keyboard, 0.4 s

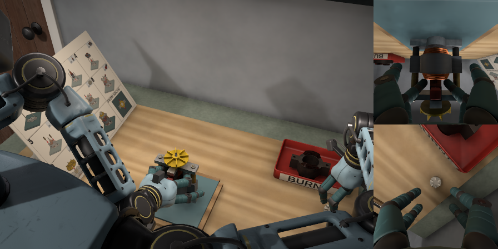R 358 692 549, 0 100 0, 93 0 37, 53, tips 18 -35 130, 19 35 131, -19 35 131, -19 -35 131. L -39 674 607, 35 46 82, -92 0 39, 112, tips 18 71 129, 19 -70 129, -19 -24 131, -19 24 131. Base. Camera 780, -1 64 77, 100 1 0

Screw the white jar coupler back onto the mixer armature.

R> a1 f14 x10 thumb 0 5 0 index 0 -5 0 middle 0 -5 0 ring 0 5 0
